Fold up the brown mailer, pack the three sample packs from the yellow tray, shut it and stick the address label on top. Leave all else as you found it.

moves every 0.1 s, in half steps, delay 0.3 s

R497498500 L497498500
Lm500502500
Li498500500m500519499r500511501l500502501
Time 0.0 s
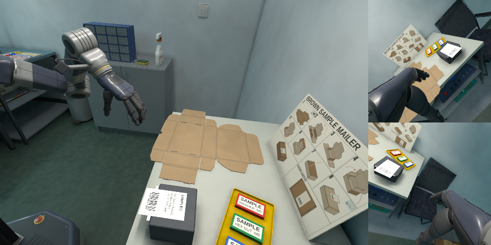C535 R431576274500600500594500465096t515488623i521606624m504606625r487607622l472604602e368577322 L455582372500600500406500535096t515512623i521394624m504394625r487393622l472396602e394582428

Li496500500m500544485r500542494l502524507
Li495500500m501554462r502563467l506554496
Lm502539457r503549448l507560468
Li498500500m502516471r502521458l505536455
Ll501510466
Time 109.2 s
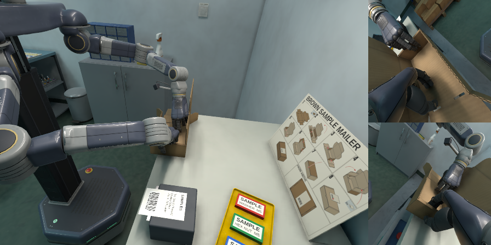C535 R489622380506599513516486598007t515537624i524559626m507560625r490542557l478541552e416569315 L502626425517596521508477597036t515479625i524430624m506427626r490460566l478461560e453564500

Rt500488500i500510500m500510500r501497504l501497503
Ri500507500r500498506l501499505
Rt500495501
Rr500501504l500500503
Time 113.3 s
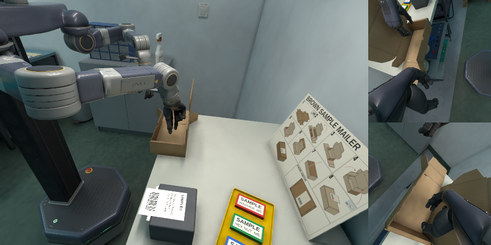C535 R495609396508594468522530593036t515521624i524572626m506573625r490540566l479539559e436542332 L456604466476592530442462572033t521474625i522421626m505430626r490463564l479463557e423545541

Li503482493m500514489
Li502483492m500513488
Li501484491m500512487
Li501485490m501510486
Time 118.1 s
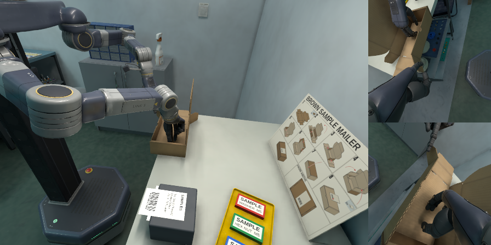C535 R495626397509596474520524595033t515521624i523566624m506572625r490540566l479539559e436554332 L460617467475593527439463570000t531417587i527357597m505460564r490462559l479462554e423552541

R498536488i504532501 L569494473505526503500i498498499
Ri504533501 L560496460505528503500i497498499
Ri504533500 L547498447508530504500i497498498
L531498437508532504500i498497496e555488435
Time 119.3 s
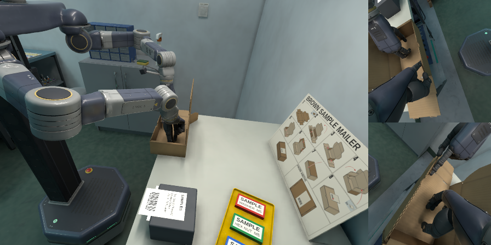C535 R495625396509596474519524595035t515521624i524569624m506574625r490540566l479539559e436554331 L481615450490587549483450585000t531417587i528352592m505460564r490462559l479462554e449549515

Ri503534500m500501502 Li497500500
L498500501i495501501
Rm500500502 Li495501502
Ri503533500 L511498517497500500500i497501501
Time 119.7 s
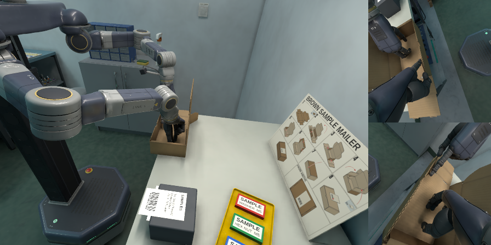C535 R495625396509596473519525595036t515521624i523570623m506574625r490540566l479539559e436554331 L481615450490587549482450585000t531417587i530350587m505460564r490462559l479462554e449549515

L531494542494498500500i501500500e484496527
L543492563492496499500i505502503
Ri503532500m501500501 L547494571490494498500i505506506
L548498572489492496500i502504505
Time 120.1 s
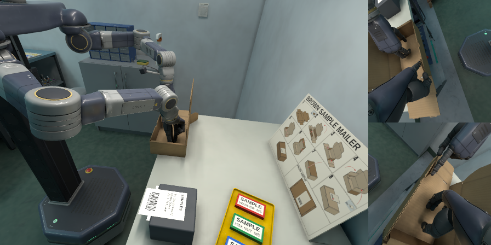C535 R495625396509596474519524595035t515521624i524570624m506574625r490540566l479539559e436554331 L482615451490587548483451585000t531417587i523352591m505460564r490462559l479462554e448550516

L548504575489492496500i499502502e470510536
L551508572487492498500
Ri502531501 L557510564487490498500
L566512544489490496500
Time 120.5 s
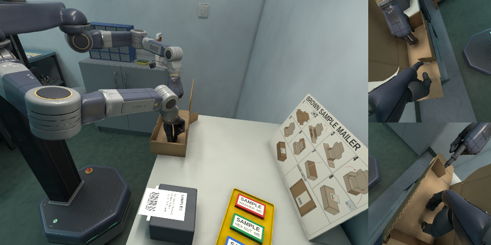C535 R495625396509596473519525595035t515521624i524570623m506573625r490540566l479539559e436554331 L491613466490591541478458588000t531417587i528357596m505460564r490462559l479462554e442551524

L576514522492492496500
Ri502531501 L584514503492492496500e537510451
L585514489492494496500e545504436
L580516474495498497500e546502421
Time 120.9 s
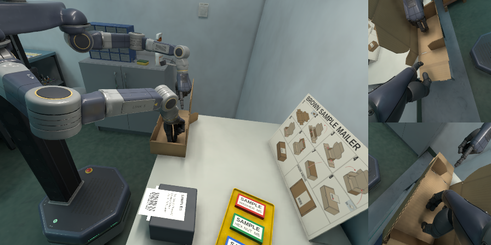C535 R495625396509596473520525595035t515521624i524569623m506572626r490540566l479539559e436554332 L503615479489594532471467590000t531417587i527357597m505460564r490462559l479462554e439555526

Rm501502501 L570518459495500497500
Ri502530501 L545518448497504497500
Ri501530501 L512516440500510497500
L484508459502510499500
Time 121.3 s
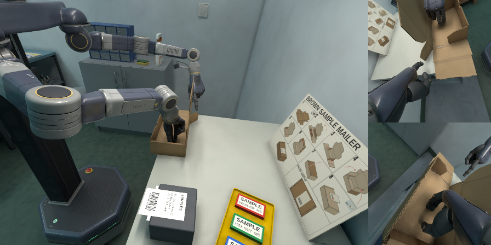C535 R495625396509596473520525595034t515521624i524569623m506572626r490540566l479539559e436554332 L521618477489596525466473590000t531417587i527357597m505460564r490462559l479462554e449557512

L462498495504502502500
L449494517507494502500e470494567
Rm500503500 L439492515508492504500e468488567
L436490505510492505500e472486553
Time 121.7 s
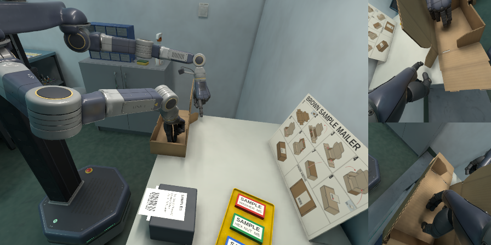C535 R495626396509596474519524595034t515521624i523569623m507572626r490540566l479539559e436554332 L525621467492597525471474592000t531417587i527357597m505460564r490462559l479462554e453558503

L437490493512494505500e483480535
Ri502529502 L441490480512492505500i501500501
L443490470510488505500i502500501
Ri503529502m500502501 L449492462507484505500
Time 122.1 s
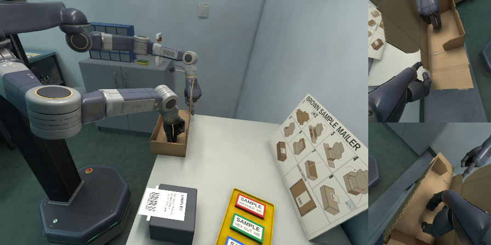C535 R495626396508596473520525595035t515521624i523569623m507573625r490540566l479539559e436554332 L512619470489595530467468589000t531417587i526357597m505460564r490462559l479462554e447556517

L457498452504482505500i503501500
Ri503530501 L468500443501482502500i504496494
L480500436498482501500i504495493e518492474
Ri503531501 L497502434498480501500i502495493e523490465
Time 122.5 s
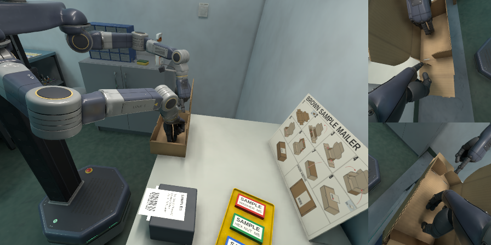C535 R495625396508596473519525595035t515521624i523568624m507573625r490540566l479539559e436554332 L499617464483592536460460582000t531417587i526357598m505460564r490462559l479462554e445552520

L518504438500480500500i500495493
Rm500501501 L522502452500486500500i497495493
Ri504532501 L515502477i495495492
L505502496i495495492
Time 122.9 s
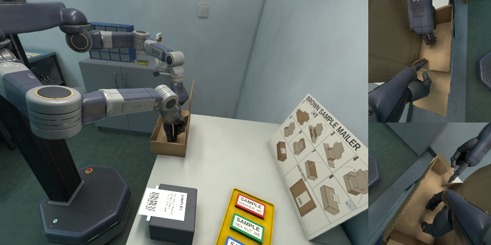C535 R495625396509596473519525595035t515521624i523568624m507573625r490540566l479539559e436554332 L494617451477591533448459575000t531417587i529356596m505460564r490462559l479462554e448551515

Ri504532500 Li495495492
Ri504532500m499500500 L494500518
Ri504533500 L479496544497498497500i498495492
Ri503533500 L465494564495498497500i501496493
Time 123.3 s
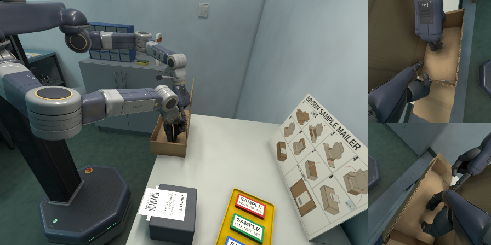C535 R495625396509596474520524595035t515521624i523569624m507573626r490540566l479539559e436554332 L497617445475591532444459572000t531417587i526353593m505460564r490462559l479462554e451551510

L459498569493500495500i505499497e447500577
L457504570490504495500i505503504e437506577
L454510573488506492500i502504507e421518580
L450518574484508490500i500503504e402528583
